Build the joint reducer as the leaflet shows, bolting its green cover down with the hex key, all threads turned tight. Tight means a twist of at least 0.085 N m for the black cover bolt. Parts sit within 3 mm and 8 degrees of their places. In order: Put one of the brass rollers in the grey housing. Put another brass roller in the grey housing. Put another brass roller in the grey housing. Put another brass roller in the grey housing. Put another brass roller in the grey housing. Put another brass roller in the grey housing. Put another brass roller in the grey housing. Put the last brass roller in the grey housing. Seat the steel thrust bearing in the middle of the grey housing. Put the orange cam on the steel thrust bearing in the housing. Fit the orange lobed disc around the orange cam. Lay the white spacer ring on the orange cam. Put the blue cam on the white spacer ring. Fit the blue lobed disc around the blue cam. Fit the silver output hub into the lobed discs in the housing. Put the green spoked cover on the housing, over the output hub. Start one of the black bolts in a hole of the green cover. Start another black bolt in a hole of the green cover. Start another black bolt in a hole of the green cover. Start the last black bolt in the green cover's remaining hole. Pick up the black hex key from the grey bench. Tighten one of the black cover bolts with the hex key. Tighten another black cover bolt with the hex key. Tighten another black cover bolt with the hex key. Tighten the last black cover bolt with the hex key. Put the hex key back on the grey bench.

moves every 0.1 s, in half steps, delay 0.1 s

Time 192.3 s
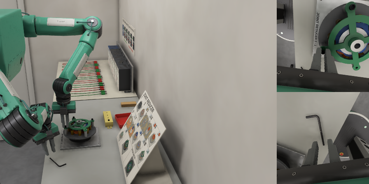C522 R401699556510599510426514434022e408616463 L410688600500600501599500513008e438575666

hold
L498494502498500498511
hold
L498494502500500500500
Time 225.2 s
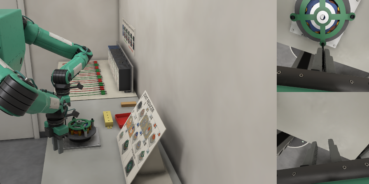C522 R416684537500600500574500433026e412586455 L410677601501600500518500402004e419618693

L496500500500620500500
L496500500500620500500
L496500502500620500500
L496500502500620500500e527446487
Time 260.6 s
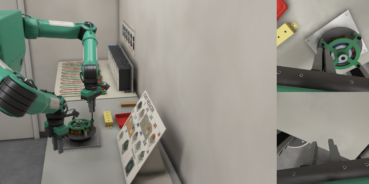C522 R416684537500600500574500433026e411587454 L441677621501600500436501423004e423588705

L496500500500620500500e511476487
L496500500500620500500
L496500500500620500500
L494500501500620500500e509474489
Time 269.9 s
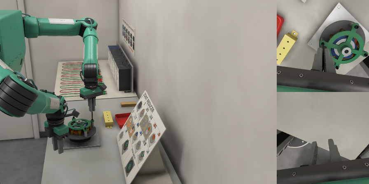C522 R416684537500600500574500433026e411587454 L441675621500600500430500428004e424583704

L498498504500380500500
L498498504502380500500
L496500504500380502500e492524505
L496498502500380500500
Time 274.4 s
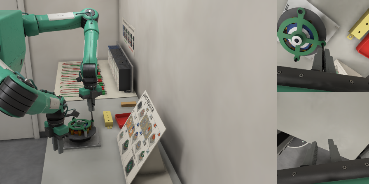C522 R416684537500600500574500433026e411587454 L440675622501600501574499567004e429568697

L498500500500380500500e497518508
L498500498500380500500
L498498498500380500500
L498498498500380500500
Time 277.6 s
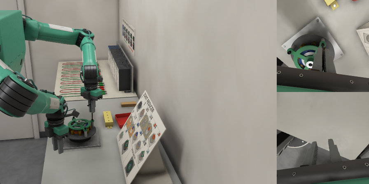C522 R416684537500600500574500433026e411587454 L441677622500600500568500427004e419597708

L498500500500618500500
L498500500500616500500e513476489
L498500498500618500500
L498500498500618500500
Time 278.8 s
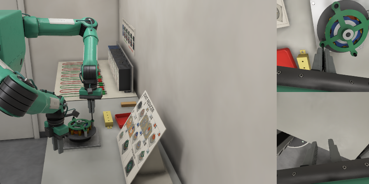C522 R416684537500600500574500433026e411587454 L440677621501600500404500528004e426581702

L496500502500618500500
L496500502500618500500
L496500502500618500500e508476485
L496500504500616500500
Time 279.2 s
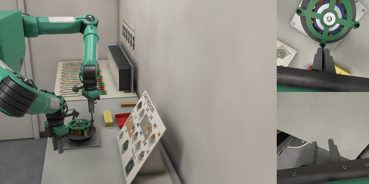C522 R416684537500600500574500433026e411587454 L440677621501600500450500587004e427577701

L496500504500614500500
L498500502500598500500
L498500502500574500500
L498500502500542500500
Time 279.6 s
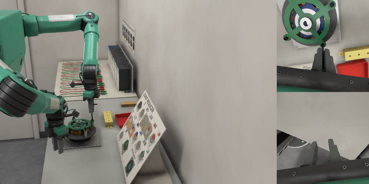C522 R416684537500600500574500433026e411587454 L440677621500600500528500596005e428572698

hold
L496500502
hold
L496500502500498500500
L496500502500484500500e502500496
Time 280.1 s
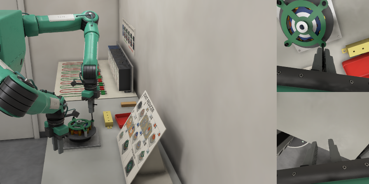C522 R416684537500600500574500433026e411587454 L440677621500600500534500594005e428572698

L496498502500470500500
L496486500500472500500
L494472501500478500500
L490470503500464500500
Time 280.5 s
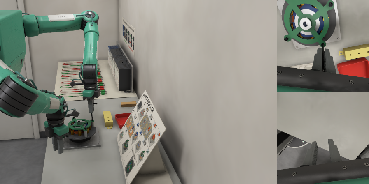C522 R416684537500600500574500433026e411587454 L440675621500600500516500599004e428571699

L486476504500438500500
L480484504500414500500
L478486504500400500500e493510511
L476490505500394500500e493512511
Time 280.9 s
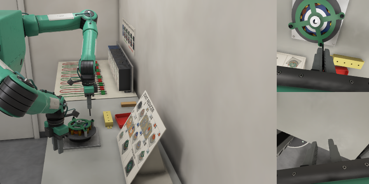C522 R416684537500600500574500433026e411587454 L437671622500600500469500595004e426571702

L478490504500390500500e492514515
L476494505500388500500e494518515
L476494505500390500500
L478496502500390500500
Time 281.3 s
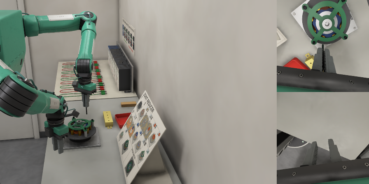C522 R416684537500600500574500433026e411587454 L432670622500600500410500543004e425573705

L480496504500390500500
L480496504500390500500e490524515
L478496504502390500500e491522513
L478496504502390500500e491524511
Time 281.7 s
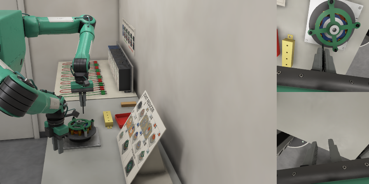C522 R416684537500600500574500433026e411587454 L428669623500600500406500465004e422579708

L480496504500390500500e487528513
L480498502500390500500e488528515
L478498504500390500500e487530511
L476498505502390500500e487530513
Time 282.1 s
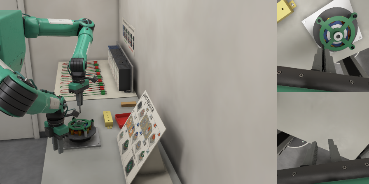C522 R416684537500600500574500433026e411586454 L425669624500600500461500408004e420584711

L476498503502390500500e489530509
L476498503500390500500e485530512
L474498505500392500500e483532512
L472498505500396500500e483532512
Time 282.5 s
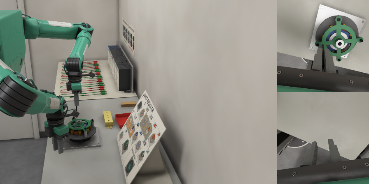C522 R416684537500600500574500433026e411586454 L419668624500600500549500413004e416592715

L474500505500408500500e485530508
L476502505500432500500
L480504504500458500500
L486502502500480500500
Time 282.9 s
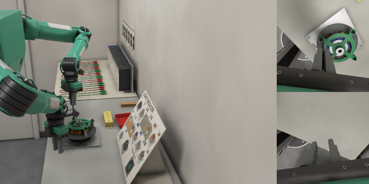C522 R416684537500600500574500433026e411587454 L415669625500600500584500446004e413597716

hold
hold
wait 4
L500500498
hold
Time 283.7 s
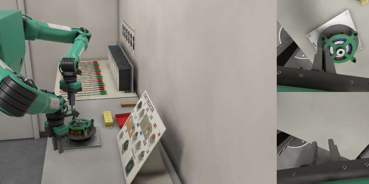C522 R416684537500600500574500433026e411587454 L414669625500600500587500450004e413598716

L498498500
hold
L498500502
L501510508
L504518514
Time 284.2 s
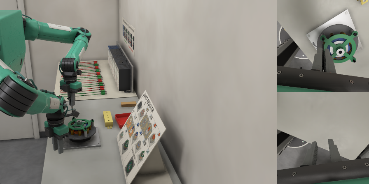C522 R416684537500600500574500433026e411587454 L414669625500600500587500450004e413598716

L503520512
L500518504
L498516500
L498512500
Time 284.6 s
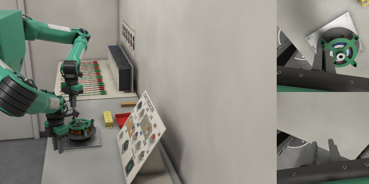C522 R416684537500600500574500433026e411587454 L415673627500600500587500450004e411600718

L498512500
L496512500
hold
hold
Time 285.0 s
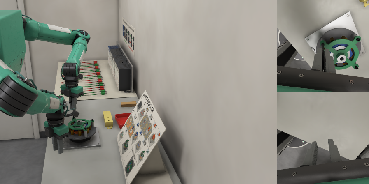C522 R416684537500600500574500433026e411587454 L415676627500600500587500450004e411602717

L498500500
hold
L498500500500506500500
L498500500500540500500e511482495
L500500500500578500500
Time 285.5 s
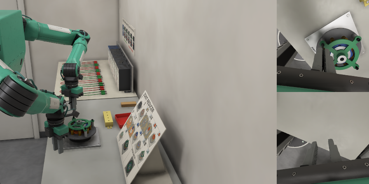C522 R416684537500600500574500433026e411587454 L415676627500600500586500449004e411602717

L500500500500598500500
L500500498500600500500e521466488
L498500498498600500500
L498498498498592500500e517466488
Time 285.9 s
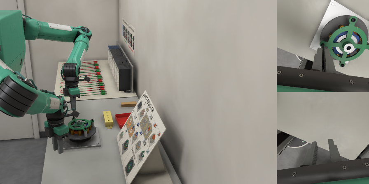C522 R416684537500600500574500433026e411587454 L415676626500600500538500407004e415595715

L498492500500560498500
L498486500500516498500
L498486502500462500500
L496494502500420500500e487522511
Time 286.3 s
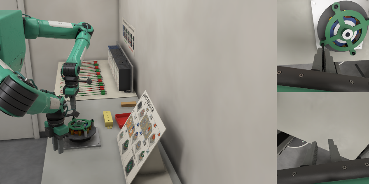C522 R416684537500600500574500433026e411586454 L416675626501600500495500400004e417590714

L496500502500402500500
L498500502500400500500e483532510
L498498502500400500500
L496498502500406500500e485526508
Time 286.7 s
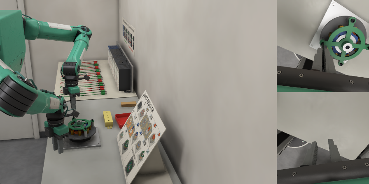C522 R416684537500600500574500433026e411586454 L415675627500600500557500418004e414596716

L496502502500440500500
hold
L498504500
L498504500
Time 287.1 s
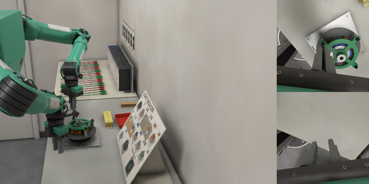C522 R416684537500600500574500433026e411587454 L415675627500600500587500451004e411600717

L498506500
L498504500
L498502500
hold
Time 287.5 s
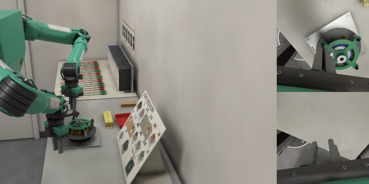C522 R416684537500600500574500433026e411587454 L415676627500600500587500451004e411601717

L498500500
hold
L498500500500508500500
L498500500500548500500
L500500500500592500500e519470488
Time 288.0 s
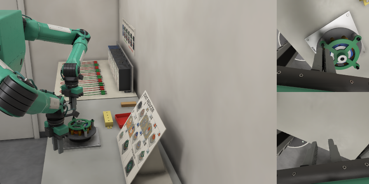C522 R416684537500600500574500433026e411587454 L415676627500600500584500445004e411601717

L500500498500616500500
L498500498500620498500e525458485
L498500498498620498500
L498500498498618500500e520460484
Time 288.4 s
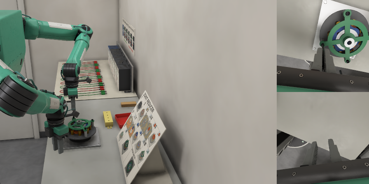C522 R416684537500600500574500433026e411587454 L415676626500600500505500400004e417592714

L498500498500620500500
L498500498500620500500e522460477
L496500498500620500500
L496500498498620500500e519458476
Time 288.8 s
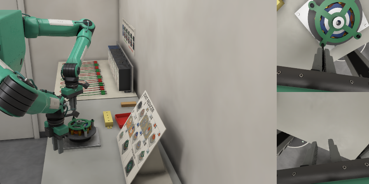C522 R416684537500600500574500433026e411586454 L415677626500600500434500425004e420585711

L496500500498622498500
L496500500498620500500e519454472
L496500500500620500500e510480483
L496500500500620500500e503496494
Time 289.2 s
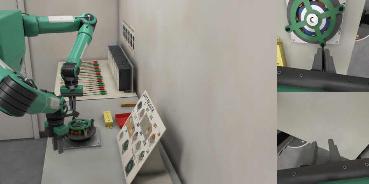C522 R416684537500600500574500433026e411586454 L415677626500600500401500515004e425575705

L496500502498620498500e498502500
L496500502498618498500e496506504
L496500502500620500500e500500502
L496500502500622500500e498504502
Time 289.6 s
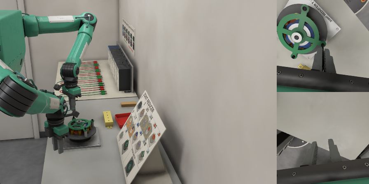C522 R416684537500600500574500433026e411587454 L414677626501600500440501580004e424575705

L498500502500620500500e500498502
L498500502500620500500e498504504
L498500502500620500500e498504504
L498500502498620498500e498498502
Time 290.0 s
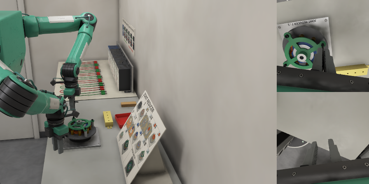C522 R416684537500600500574500433026e411587454 L414677626500600500523500597004e424575705

L500500502498620500500e498500502
L500498502500612500500e500496502
L500492502500572498500
L498486500500518498500
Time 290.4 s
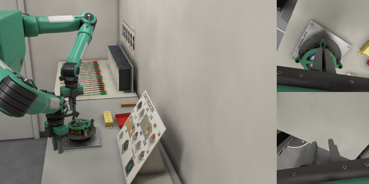C522 R416684537500600500574500433026e411587454 L415677627500600500587500549004e424575706

L498486500500454500500
L496494500500406500500
L494500501500384500500e485540524
L496500498500382500500
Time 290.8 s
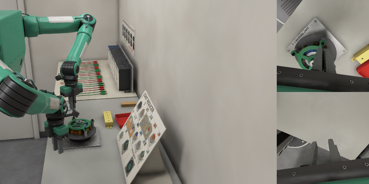C522 R416684537500600500574500433026e411587454 L414675627500600500551500586004e422579709

L498500498500382500500
L498500498500380500500
L498500498500380500500e483540512
L498498498500380500500
